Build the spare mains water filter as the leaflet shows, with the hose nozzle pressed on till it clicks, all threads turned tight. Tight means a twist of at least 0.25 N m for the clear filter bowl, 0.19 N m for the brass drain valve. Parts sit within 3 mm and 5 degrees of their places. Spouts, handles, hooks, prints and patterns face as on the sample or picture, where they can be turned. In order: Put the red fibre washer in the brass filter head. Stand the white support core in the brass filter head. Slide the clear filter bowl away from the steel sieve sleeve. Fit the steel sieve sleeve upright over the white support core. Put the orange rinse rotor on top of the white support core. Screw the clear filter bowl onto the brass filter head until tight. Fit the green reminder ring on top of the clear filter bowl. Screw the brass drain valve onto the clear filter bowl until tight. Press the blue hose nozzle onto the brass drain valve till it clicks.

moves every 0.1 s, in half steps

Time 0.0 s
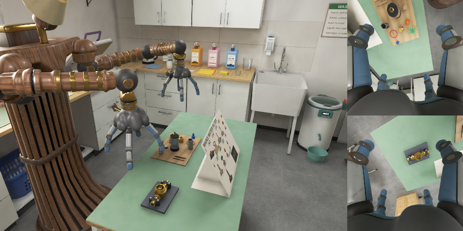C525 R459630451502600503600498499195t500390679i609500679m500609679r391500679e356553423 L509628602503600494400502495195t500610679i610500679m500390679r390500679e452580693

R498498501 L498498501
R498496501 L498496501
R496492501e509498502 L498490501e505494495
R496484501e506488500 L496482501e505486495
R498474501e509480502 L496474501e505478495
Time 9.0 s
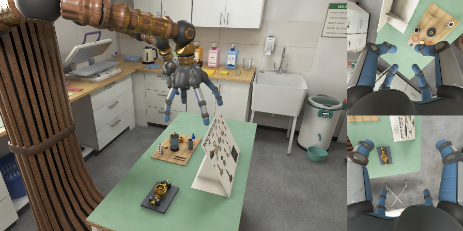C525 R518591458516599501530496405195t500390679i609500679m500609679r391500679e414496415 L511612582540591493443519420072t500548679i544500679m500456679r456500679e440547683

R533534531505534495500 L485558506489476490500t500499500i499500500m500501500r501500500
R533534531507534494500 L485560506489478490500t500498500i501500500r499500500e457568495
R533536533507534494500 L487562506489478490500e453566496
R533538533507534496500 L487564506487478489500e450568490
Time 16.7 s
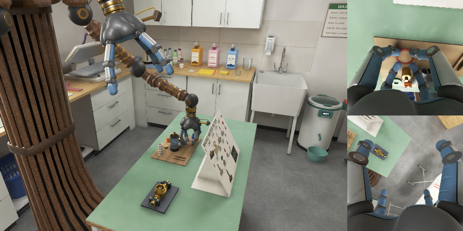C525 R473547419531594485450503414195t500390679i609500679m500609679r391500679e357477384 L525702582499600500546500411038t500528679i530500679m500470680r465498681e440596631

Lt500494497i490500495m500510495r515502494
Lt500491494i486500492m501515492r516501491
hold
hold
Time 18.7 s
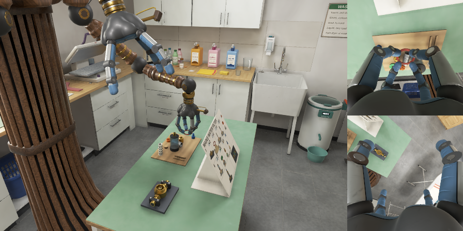C525 R473547419530594485450503414195t500390679i609500679m500609679r391500679e357477384 L520674565501600500528500404038t500528678i529500679m500471679r468500679e442591637

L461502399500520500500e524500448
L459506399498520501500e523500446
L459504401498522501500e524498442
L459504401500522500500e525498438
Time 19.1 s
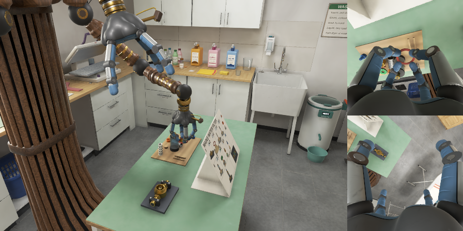C525 R473547419530594485450503414195t500390679i609500679m500609679r391500679e357477384 L513675546500600500515500401038t500528678i529500679m500471679r468500679e447592627

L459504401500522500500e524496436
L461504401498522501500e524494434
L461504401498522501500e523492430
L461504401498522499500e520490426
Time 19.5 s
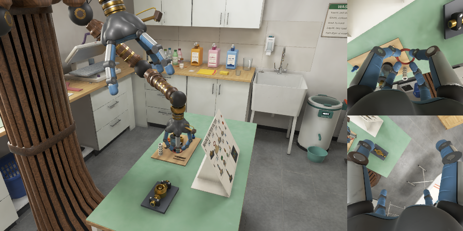C525 R473547419530594485450503414195t500390679i609500679m500609679r391500679e357477384 L503677521500600501495501400038t500528678i529500679m500471679r468500679e451591613

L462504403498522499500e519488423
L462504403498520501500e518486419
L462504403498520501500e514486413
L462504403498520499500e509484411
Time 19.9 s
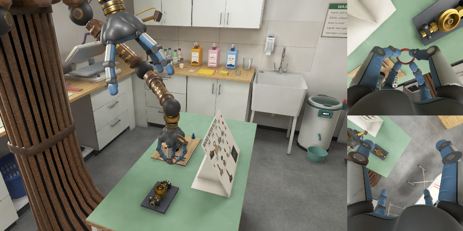C525 R473547419530594485450503414195t500390679i609500679m500609679r391500679e357477384 L496678501500600500482500402038t500528678i529500679m500471679r468500679e455588595

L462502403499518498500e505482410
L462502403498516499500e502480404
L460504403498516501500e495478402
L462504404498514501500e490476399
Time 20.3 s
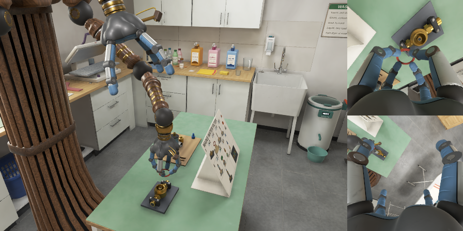C525 R473547419530594485450503414195t500390679i609500679m500609679r391500679e357476384 L488679479500600501469501405038t500528678i529500679m500471679r468500679e455584575

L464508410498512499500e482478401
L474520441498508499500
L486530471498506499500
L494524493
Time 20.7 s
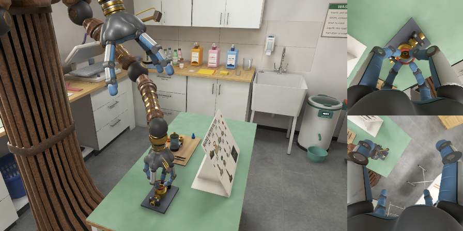C525 R473547418530594485450503414195t500390679i609500679m500609679r391500679e358476384 L482685464500600501462500408038t500528678i529500679m500471679r468500679e451581559

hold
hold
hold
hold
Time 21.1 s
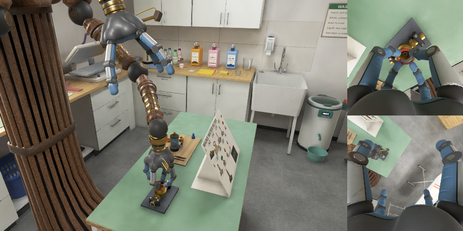C525 R473547419530594485450503414195t500390679i609500679m500609679r391500679e358476384 L482685464500600500462500407038t500528678i529500679m500471679r468500679e451581559

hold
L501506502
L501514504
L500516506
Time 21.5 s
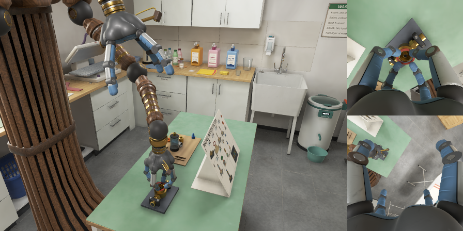C525 R473547419530594485450503414195t500390679i609500679m500609679r391500679e357476384 L483687464500600500462500407038t500528678i529500679m500471679r468500679e450582558

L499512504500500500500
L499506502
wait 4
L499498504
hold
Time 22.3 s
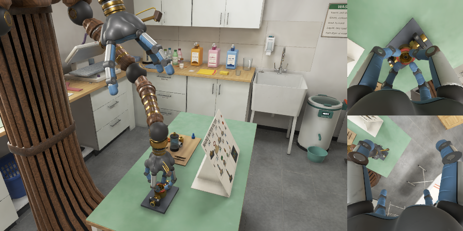C525 R473547419530594485450503414195t500390679i609500679m500609679r391500679e358476384 L483689464500600500462500408038t500528678i529500679m500471679r468500679e449582557

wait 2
L497498505t500493496i488500494m500512494r514500494
L497502505t500500498i497500497m500504497r506500497
L499504504t500508500i506500499m500494499r497500499
Lt500510501i510500500m500491500r493500500
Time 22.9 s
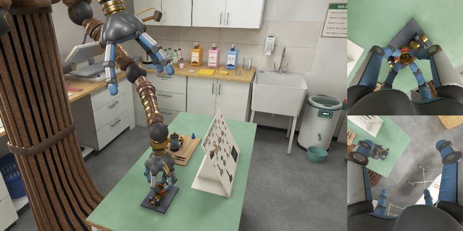C525 R473547419530594485450503414195t500390679i609500679m500609679r391500679e358476384 L483690464500600500462500408043t500532678i531500677m500469677r468500678e449582557

L499500504t500511501i510500501m500489501r491500500
Lt500505501i506500501m500494501r494500501
Lt500501500
hold
L497494503t500497500i498500500m500502500r503500500
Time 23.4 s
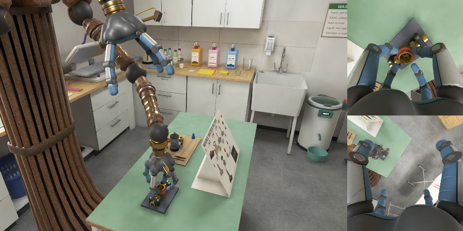C525 R473547419530594485450503414195t500390679i609500679m500609679r391500679e358476384 L483690464500600500462500408058t500539679i539500678m500461679r461500679e449582557

L497478505498500499500t500492500i492500500m500508500r508500500
L498462509497500495500t500499500i499500500m500501500r502500500
L498458523491502488500t500496499i493500498m500507498r507500498e521510563
L493462537485504483500t500497500i497500500m500503500r504500500e512528592
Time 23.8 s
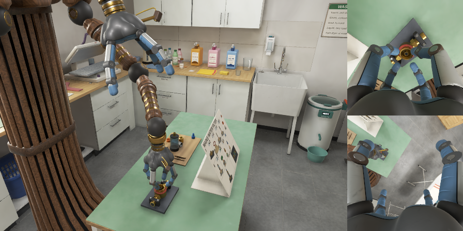C525 R473547419530594485450503414195t500390679i609500679m500609679r391500679e358476384 L483683466505600496461498408050t500535679i535500678m500465678r465500679e452584566

L492474550482504480500r505500500e484554604
L492488556482502478500t500496501i498500501m500503501r503500501e456570601
L493498558482502478500t500499500i499500500m500501500r501500500e447566597
L492502556484502477500t500495498i493500497m500507497r507500497e449552590
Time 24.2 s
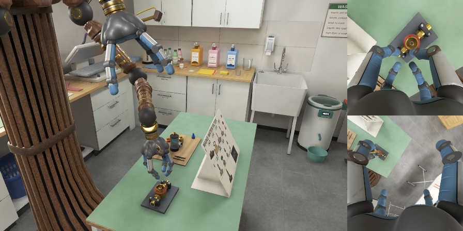C525 R473547419531594485450503414195t500390679i609500679m500609679r391500679e357477384 L482680477520596482459492409041t500530679i531500679m500470679r470500679e444597590

L493502553484504477500t500499500i498500500m500502500r501500500e452540585
L493502553484504479500t500497499i496500499m500504499r504500499e462526582
L494502557487504481500t500495498i494500497m500507497r507500497e470516582
L495502559487504481500t500501501i501500501m500499501r499500501e467514579
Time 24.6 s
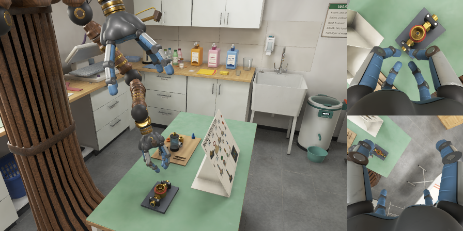C525 R473547419531594485450503414195t500390679i609500679m500609679r391500679e357477384 L482680488535589470454488412033t500526678i526500677m500474677r475500677e435604610

L495502566490504484500e465510580
L493500574493504487500i504500503e472500580
L492500581495504489500r497500501e482488581
L493500591503506497500e494478578
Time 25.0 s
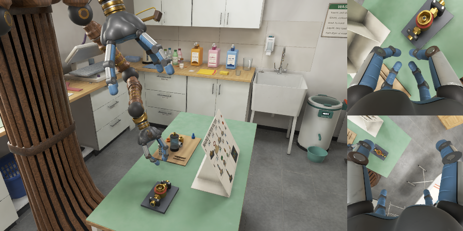C525 R473547419531594485450503414195t500390679i609500679m500609679r391500679e358477384 L481680503543582463450487414037t500529679i529500679m500472679r472500679e428604629

L495500599512506505500e487484568
L498500594518506514500e501478551
L498498587523506523500e532466535
L500498577526506526500e549460520
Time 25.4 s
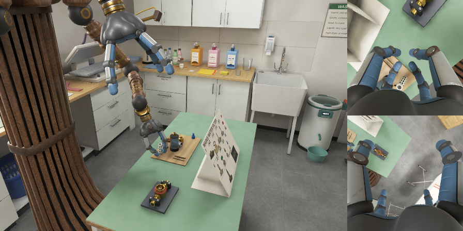C525 R473547419531594485450503414195t500390679i609500679m500609679r391500679e358477384 L479680523534589471447493416037t500529679i529500679m500472679r471500679e428599643

L499498568526504526500e552462507
L500496562526504528500
L499496558524504529500
L497496561524504527500
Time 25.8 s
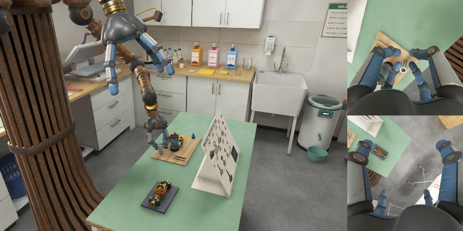C525 R474547419530594485450503414195t500390679i609500679m500609679r391500679e358477384 L479680538515598487445497416037t500529679i529500679m500472679r471500679e437592645

L497496561523504525500e541470491
L500496554518502520500e532476496
L501496543512500513500e519484501
L498498523
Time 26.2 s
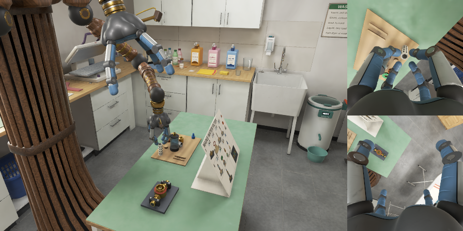C525 R473547419530594485450503414195t500390679i609500679m500609679r391500679e358477384 L478680550501600499444500417037t500529679i529500679m500472679r471500679e442587646

hold
L498498501
hold
hold
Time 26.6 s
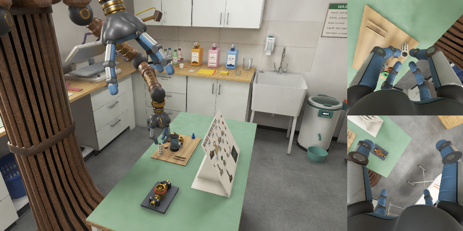C525 R473547419530594485450503414195t500390679i609500679m500609679r391500679e357477384 L478680551500600500444500417037t500529679i529500679m500472679r471500679e442587646

hold
hold
L500500500
hold
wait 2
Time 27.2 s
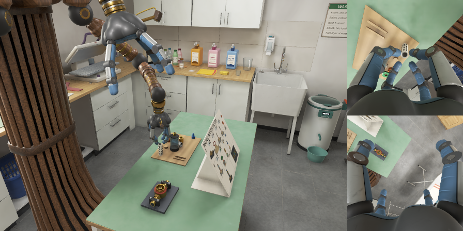C525 R473547419530594485450503414195t500390679i609500679m500609679r391500679e358477384 L478680550500600500444500417037t500529679i529500679m500472679r471500679e442587646

L501510502501502502500
L502524501
L500536500
L498538501
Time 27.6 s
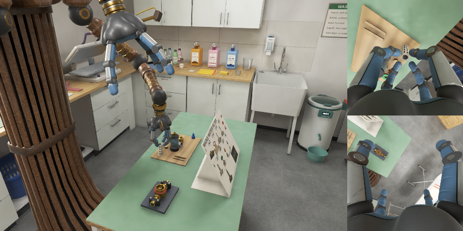C525 R473547419530594485450503414195t500390679i609500679m500609679r391500679e358477384 L479685550499600500443500418037t500529679i529500679m500472679r471500679e442588644

L496530501
L499520502
hold
L499502502
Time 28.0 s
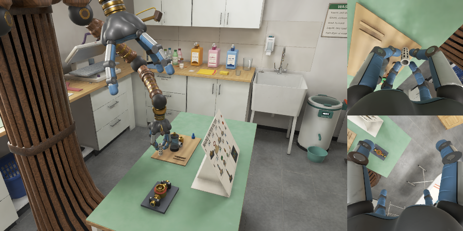C525 R473547419530594485450503414195t500390679i609500679m500609679r391500679e357477384 L479690550499600500443500418037t500529679i529500679m500472679r471500679e441590643

Le507496496
hold
hold
Lt500496500i497500500m500503500r503500500
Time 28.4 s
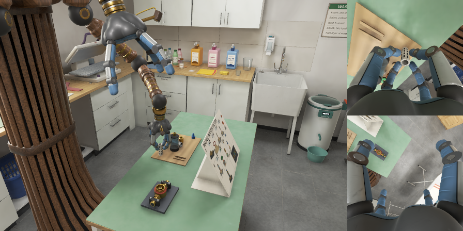C525 R473547419530594485450503414195t500390679i609500679m500609679r391500679e358477384 L479690550499600500443500418037t500529679i529500679m500472679r471500679e441590643

Lt500494500i495500500m500505500r505500500
Li495500500r505500500
Lt500494500i494500500m500505500r506500500
Lt500494500i494500500m500505500r506500500
